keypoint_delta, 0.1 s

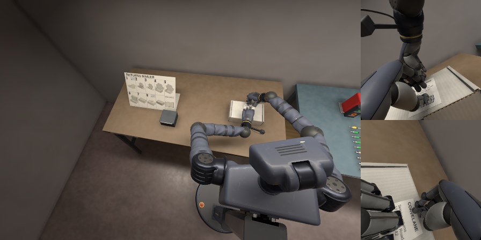R 418 1091 668, 1 100 -2, -51 2 86, 0, tips 14 52 116, 24 45 123, 3 44 123, -13 51 121, -28 53 109. L 410 1079 575, 33 78 52, -18 60 -78, 10, tips 15 -34 125, 21 -59 125, 4 -59 125, -12 -59 122, -28 -61 109. Base. Camera 2022, -9 89 45, 99 10 0

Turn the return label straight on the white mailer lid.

R500508499502500498502500498t495491504i503508503m499505503r500500500l500500500 L477495500513484516513492500t500495500i500505500m500505500r500505500l500506500 B500500500
